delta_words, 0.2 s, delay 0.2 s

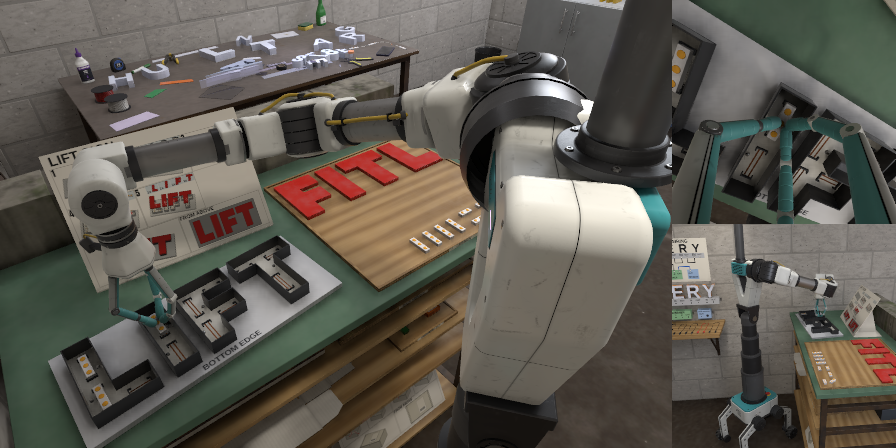R -358 649 572, 3 100 3, 74 -4 67, 5, tips 0 -11 199, 6 6 198, -5 6 198. Base. Camera 1549, -2 60 80, 100 3 0

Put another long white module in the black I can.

R down 1 near 3 ccw 1 close 5t500508498i495495498m505494498 B500500500
